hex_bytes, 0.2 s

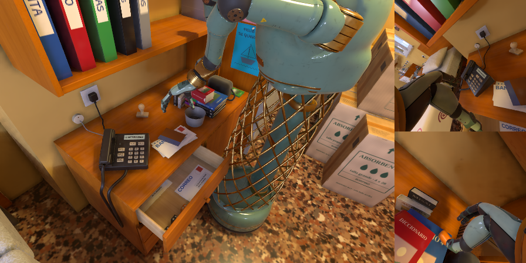R 61 546 1046, 3 100 -4, -71 5 71, 45, tips 12 11 104, 18 68 105, 3 69 105. L -34 435 581, 0 100 0, 99 0 16, 81, tips 13 10 103, 18 -89 104, 3 -89 105. Camera 874, 5 68 73, 100 -7 0

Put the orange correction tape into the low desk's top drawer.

76E8578EC81A7FB8A86E6800800800800800800800800800800800800800800800000800800800800800800800800800
